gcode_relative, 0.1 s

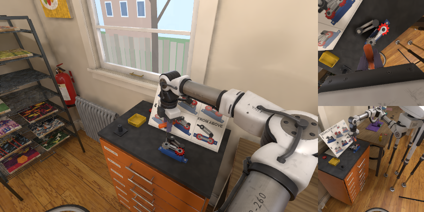R 740 -118 160, 1 1 -100, -96 -28 -1, 15. Base. Head -8 33. Camera 258 -12 595, 83 -12 -55, -14 -99 0

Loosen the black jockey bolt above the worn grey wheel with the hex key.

G91 G1 X-0.2 Y-0.1 Z-2.4 A0.0 B0.0 C0.0 S0.2
